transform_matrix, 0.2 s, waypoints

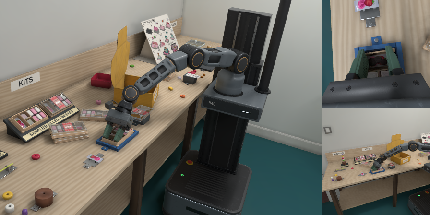R 728 -319 35, 71 -2 -70, -2 -100 1, 38. Base. Camera 1757 235 747, -85 -30 -43, -38 92 11
matrix: 0.701 -0.024 0.713 0.728 -0.012 -1.000 -0.022 -0.319 0.714 0.007 -0.701 0.035; gripper: 0.038
base: 0.000 0.000 0.000

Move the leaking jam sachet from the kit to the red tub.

matrix: 0.700 -0.024 0.714 0.728 -0.013 -1.000 -0.022 -0.318 0.714 0.006 -0.700 0.030
